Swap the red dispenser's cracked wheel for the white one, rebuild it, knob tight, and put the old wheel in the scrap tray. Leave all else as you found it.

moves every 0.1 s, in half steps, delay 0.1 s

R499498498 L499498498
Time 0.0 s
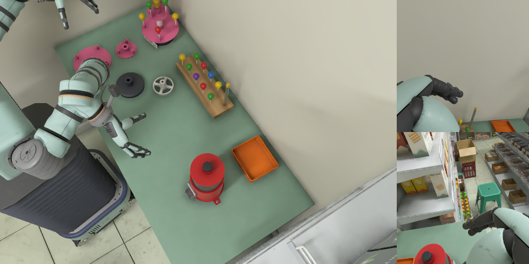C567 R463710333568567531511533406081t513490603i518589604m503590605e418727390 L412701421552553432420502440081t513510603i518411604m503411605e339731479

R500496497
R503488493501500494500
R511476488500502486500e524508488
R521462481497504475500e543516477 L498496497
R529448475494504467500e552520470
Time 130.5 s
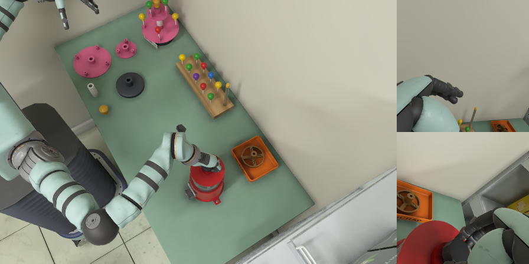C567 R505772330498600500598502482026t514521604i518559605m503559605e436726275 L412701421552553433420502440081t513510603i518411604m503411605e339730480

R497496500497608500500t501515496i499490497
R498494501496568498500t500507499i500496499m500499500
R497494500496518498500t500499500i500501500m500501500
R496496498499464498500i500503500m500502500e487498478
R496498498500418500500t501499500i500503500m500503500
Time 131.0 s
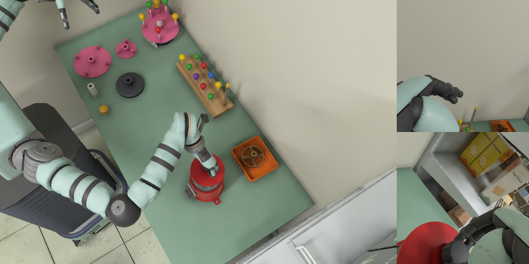C567 R506772330499600500563501422026t513519605i518558605m503558605e447736288 L412701421552553432420502440081t513510603i518411604m503411605e339730479

R494496499500396500500t500498500i500503500m500504500
R496494501500388500500
R495494503500384500500t500498500
R495494503500386500500i500501500
R497492502502390499500t499499500
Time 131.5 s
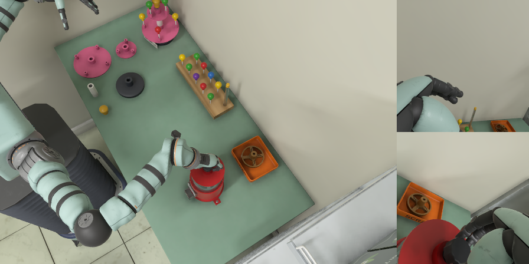C567 R505772330498600499599502513033t514516605i518563605m503562605e433721274 L412701421552553433420502440081t513510603i518411604m503411605e339731480

R500492500503392498500t499502500m500499500
R500494497503392498500i500499500m500499500
R499496498502392499500t501516497i499491499m500496499
R496496501502424499500t500501500i499500500m500500501
R496496501502474499500t499499500i500499500m500496500
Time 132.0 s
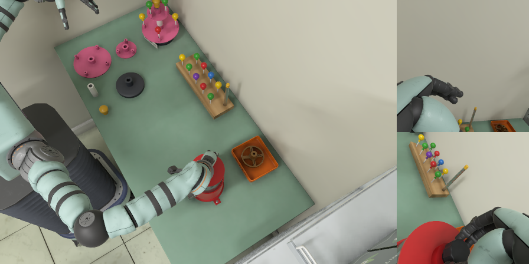C567 R505772330500600499550501587028t513520604i518561605m503561605e432721274 L412701421552553433420502440081t513510603i518411604m503411605e339731480

R496494501500532500500t500515496i500490498m500496499
R496496501500580500500t502530489i500480494m501491497
R496496501500602500500t504536484i499477492m501489496
R497496502500604500500t504531487i499480493m500491497
R498496501500606500500t505527489i499482494
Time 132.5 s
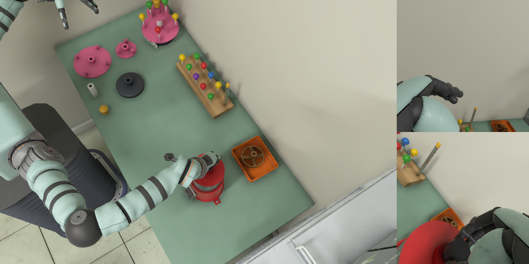C567 R505772330499600499578501563024t512523604i518559605m504559605e429716273 L412701421552553432420502440081t513510603i518411604m503411605e339731480

R500496500499610498500t505522493i499485496m500492498
R500496500499612498500t505517495i498488497m500494498e559592515
R500496497500612497500t504512497i498491498m500496499
R500496497499612498500t502509498i499493499m500498500
R499496498497612500500t501507498i499496499m501499500
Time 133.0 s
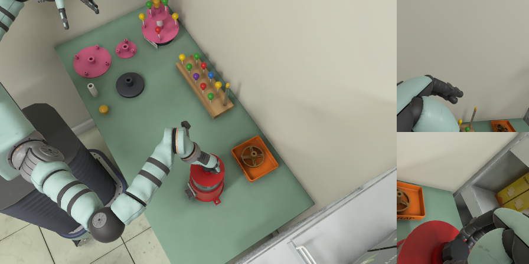C567 R505772330499600502590502456025t514521605i518559605m503558605e439730277 L412701421552553433420502440081t513510603i518411604m503411605e339731479

R500494500494578499500t500504499i500498500
Rt499501500i500501500m500501500
R496496498497474500500t501501500
R495498496500424500500t501500500i500502500m499502500e466486448
R495498496501398502500t501499500i500503500m500503500
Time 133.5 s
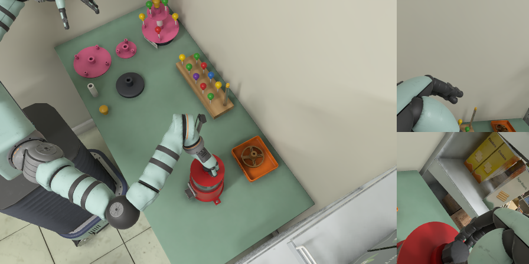C567 R506772331499600500574501432028t514519605i518560605m503559605e447737286 L412701421552553432420502440081t513510603i518411604m503411605e339730479

R494494499500388500500t499498500i500504500m500504500
R495494503500384500500t499497500i500502500m500502500
R495494506500384500500
R497494502500388500500
R499494498502392499500
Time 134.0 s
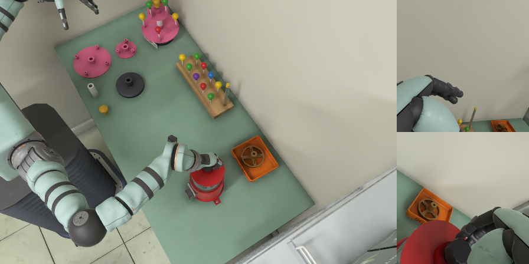C567 R505772331498600499598502520034t514516605i518563605m503563605e431718274 L412701421552553433420502440081t513510603i518411604m503411605e339731480

R500494497503394498500t499506500i500495500m501495500
R498496497502392499500
R497494500502416499500t499503500i500499500m501500500
Rt500510498i500494499m500498499
R494496502500518500500t501516495i499490497m500496498
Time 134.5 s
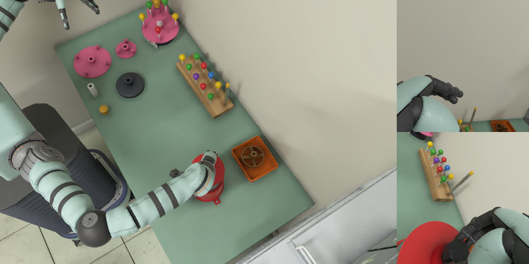C567 R506772330500600500539500592029t513519605i518560606m504560605e433723274 L413701421552553433420502440081t513510603i518411604m503411605e339731480

R494496502500572500500t501517495
R496496501500600500500t501513496i499492498m500497499
R496496501500606500500t502515496i500490498m500496499
R498496501500606500500t503520493i500486496m500493498
R498496501499608498500t504520494m500492498
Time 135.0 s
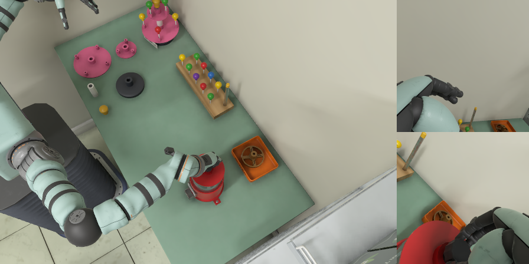C567 R505772331499600499587502550025t511522604i518560605m504560605e429715274 L412701421552553433420502440081t513510603i518411604m503411605e339731480

R499496498500612497500i499485496m500491498e554588511
R502494496500614497500m500492498
R500494497499612498500t503518495i498487497
R499496498496612498500t502516496i499490498m500496499
R499494498496588498500t501510498i499495499m500498500e546514568 Le498502501
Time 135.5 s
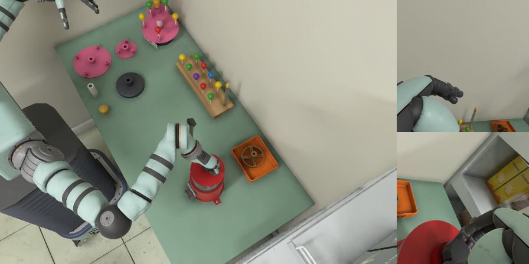C567 R506772330498600502581502442024t514521605i518558605m503557605e442735280 L412701421552553433420502440081t513510603i518411604m503411605e339730480

R497492500496540498500t499502500i500499500m500501500
R496494498499486498500t500500499i501501500m500501500
R496496498500434500500t501499500i501502500m500502500
R495496496500402500500t500499500i500502500m500502500
R496496498500390500500t500498500i500503500m500503500
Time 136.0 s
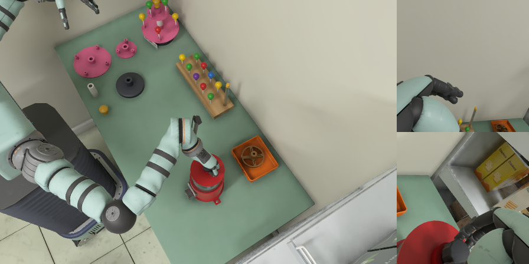C567 R506772330499600500583501444029t514518605i519560605m503559605e445735283 L412701421552553432420502440081t513510603i518411604m503411605e339730480

R495496503500386500500t499498500
R495494506500384500500i500501500
R495492503502388499500t500498500
R498492501503392498500
R500494497503394498500t499505500i499495500m501500500
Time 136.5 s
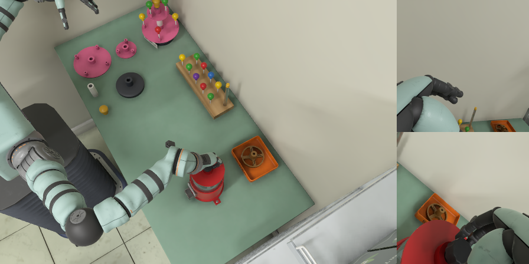C567 R505772331499600498590502544034t513516605i519562605m503562605e429716274 L412701421552553432420502440081t513510603i518411604m503411605e339731480

R500494497502396499500t500511498i499494499m501497499
R497496500502412499500t502526492i499485496m501492498
R494496502502452499500t503533486i499479492m500488496
Rt502530487m500491497
R494494502500498500500i499479493m500491497
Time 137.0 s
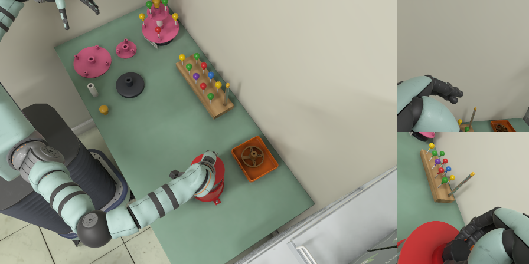C567 R505772330500600500540500592023t514522604i518558605m503558604e433723274 L413701421552553433420502440081t513510603i518411604m503411605e339730480

Rt502527490i499481494m501492498
Rt502523491i499484495m501493498
R497496502499518498500t501517495i499489497m501495499
R498496501497560500500t500512497i499492498m500497499
R498496501498596501500t500509498i499495499m500498500
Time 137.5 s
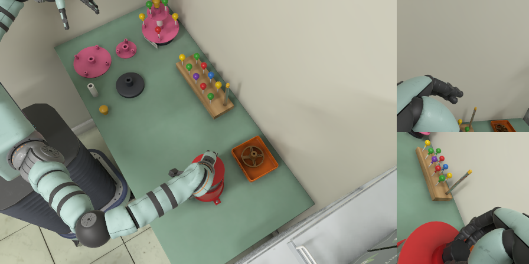C567 R505772330500600499550500587024t513521604i518558605m504559605e433722274 L412701421552553433420502440081t513510603i518411604m503411605e339731480

R496496501500606500500t500507498i499496499m500499500
R496498501502604499500
R498498501500606497500t502510498i500493499m500496499
R500496497499610498500t504516496i500489497m500494498
R501496494500614497500t505522493i499484495m500491497e569612525
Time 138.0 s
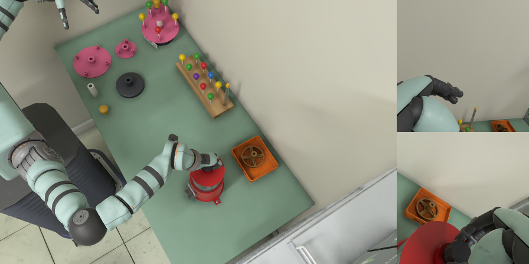C567 R505772331499600499599502517026t511521604i518559605m504560605e431718274 L412701421552553433420502440081t513510603i518411604m503411605e339730480

R499496496499614498500t503522493i499485496m500492498
R499496498497612500500m500494498
R499494498497594500500t500515496i499491498m500497499
R497494500496550498500t500504499i500498499m500500499
R496494498497498500500t501500500i500501500m500501500e501498502
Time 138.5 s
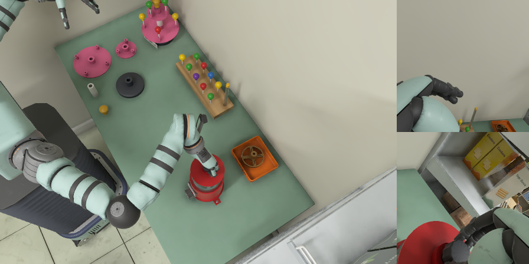C567 R506772331499600501563501422025t512521604i518558605m503558604e447737287 L412701421552553432420502440081t513510603i518411604m503411605e339730480

R495496496500444500500t502499500i500502500m500501500e476492463 Le504508499
R495498496501406502500t501499500i500503500m500502500
R494498499498390501500t500499500i500503500m500503500
R495494503500386500500t500499500
R493496505500384500500
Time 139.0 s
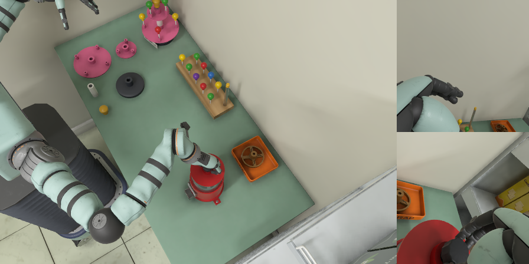C567 R506772330499600500595501468030t514518605i518561605m503560604e439730277 L412701421552553432420502440081t513510603i518411604m503411605e339731479

R495494503500386500500t499498500
R497492500502390499500
R499492498504394499500t498504500i499501500m500501501
R499494498503394500500t499508499i499496500m501499501
R497496500502402499500t501523494i499486497m501494499
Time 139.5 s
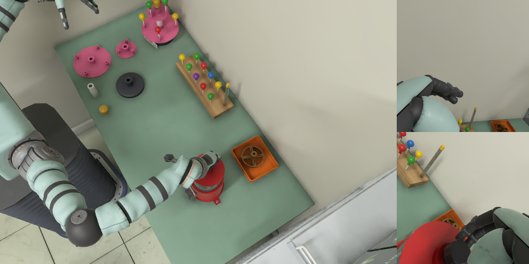C567 R505772331499600499575501566033t513517605i518563605m503562605e429717274 L412701421552553432420502440081t513510603i518411604m503411605e339731479

R496496501502442499500t504536484i499475492m501487496
R497496502502492499500t505542476i499472488m500485494
R497496502499542498500m500487495
R498496501497574500500t505542475i498472487m500485494
R498496501500586500500t505540477i496474489m500486495
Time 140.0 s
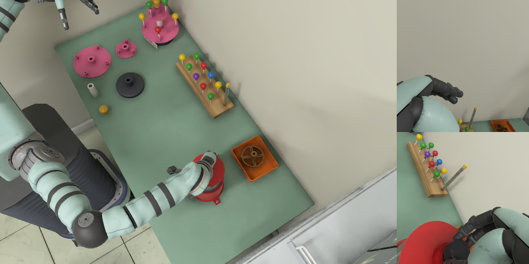C567 R505772330500600499558501582022t513524604i522557605m503559605e432721274 L412701421552553433420502440081t513510603i518411604m503411605e339731479

R500496503500588500500t505537481i495477491m501487496
R500496500500590500500t504532485i497480493m501489497
R502498499502590499500t505528488i500482494m501490497
R502498496500590497500t505524491i501484495m501491497
R503496493499592498500t507521493i500488497m500492498e552588507
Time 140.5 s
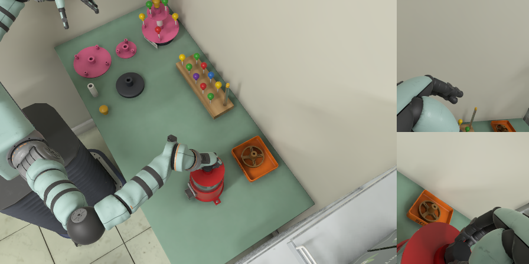C567 R505772331499600500598501521023t509523604i517558605m503560605e430717275 L412701421552553432420502440081t513510603i518411604m503411605e339731479

R501496492500592500500t505519494i499489497m500493498
R499496496499582498500t502519494m500495498
R498496497499548498500
Rt503523492i499488496m500495498
Rt506526491i499487496m500493498
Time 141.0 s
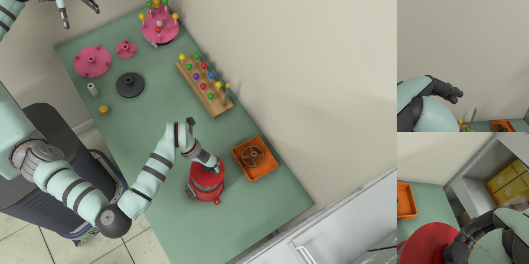C567 R506772331500600500587500451024t511521604i518557605m503559605e442734280 L412701421552553432420502440081t513510603i518411604m503411605e339731479

Rt506528489i499485495
R498496494498512501500t506528489m501492497
R497498492500552503500i498485495
R497496495500580500500t507528489
R498496497497554500500
